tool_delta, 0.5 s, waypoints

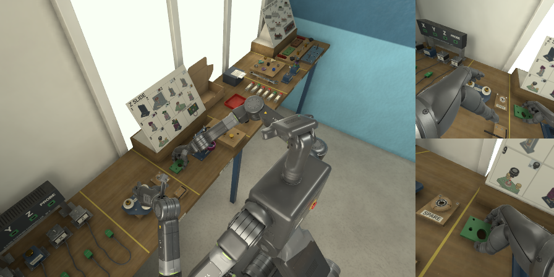R -175 1131 833, -19 95 -25, -80 0 61, 35, tips 17 11 124, 16 79 125, 6 44 71, -10 40 62, -21 39 56. L -247 931 577, 4 64 76, 100 0 -5, 96, tips 15 12 123, 21 -106 124, 4 -106 125, -13 -107 122, -28 -104 102. Base. Camera 1145, -1 74 67, 100 2 0

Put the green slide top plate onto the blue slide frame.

R505500473500500500485t500522497i502480497m501500495r500500496l500501497 L500498501 B500500500
